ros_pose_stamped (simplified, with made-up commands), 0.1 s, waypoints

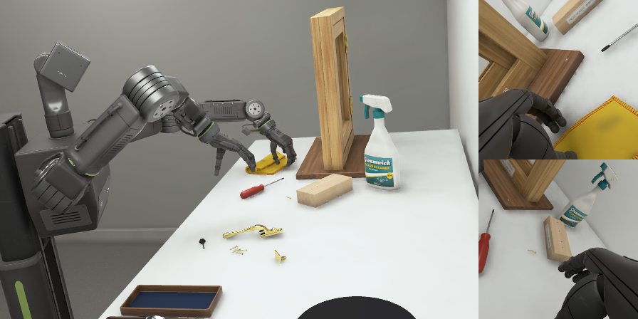R 481 43 989, 0 0 -100, 100 0 0, 81, tips 13 -10 103, 18 89 104, 3 90 105, -11 90 102, -24 88 86. L 662 387 881, 2 8 -100, -78 62 3, 30, tips 12 -18 105, 20 -61 105, 6 -61 106, -9 -34 55, -18 -32 50. Camera 435 -1454 1464, 4 96 -29, 99 -8 -13
right_pose: {position: {x: 0.4814, y: 0.0433, z: 0.9892}, orientation: {x: 0.707, y: 0.707, z: -0.001, w: 0.000}}
right_gripper: {position: 0.0806}
right_thumb: {thumb_x: 0.0125, thumb_y: -0.0103, thumb_z: 0.1033}
right_index: {index_x: 0.0178, index_y: 0.0890, index_z: 0.1043}
right_middle: {middle_x: 0.0033, middle_y: 0.0896, middle_z: 0.1053}
right_ring: {ring_x: -0.0106, ring_y: 0.0899, ring_z: 0.1022}
right_little: {little_x: -0.0237, little_y: 0.0878, little_z: 0.0858}
left_pose: {position: {x: 0.6617, y: 0.3874, z: 0.8809}, orientation: {x: -0.433, y: 0.900, z: 0.029, w: 0.025}}
left_gripper: {position: 0.0304}
left_thumb: {thumb_x: 0.0123, thumb_y: -0.0181, thumb_z: 0.1045}
left_index: {index_x: 0.0197, index_y: -0.0610, index_z: 0.1054}
left_middle: {middle_x: 0.0058, middle_y: -0.0611, middle_z: 0.1056}
left_ring: {ring_x: -0.0086, ring_y: -0.0342, ring_z: 0.0551}
left_little: {little_x: -0.0181, little_y: -0.0325, little_z: 0.0501}

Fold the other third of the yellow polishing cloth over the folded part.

right_pose: {position: {x: 0.4813, y: 0.0437, z: 0.9897}, orientation: {x: 0.707, y: 0.707, z: -0.001, w: 0.000}}
left_pose: {position: {x: 0.6618, y: 0.3880, z: 0.8733}, orientation: {x: -0.436, y: 0.899, z: 0.030, w: 0.025}}
left_gripper: {position: 0.0314}
left_thumb: {thumb_x: 0.0124, thumb_y: -0.0177, thumb_z: 0.1048}
left_index: {index_x: 0.0197, index_y: -0.0611, index_z: 0.1054}
left_middle: {middle_x: 0.0058, middle_y: -0.0602, middle_z: 0.1056}
left_ring: {ring_x: -0.0087, ring_y: -0.0342, ring_z: 0.0546}
left_little: {little_x: -0.0177, little_y: -0.0324, little_z: 0.0494}
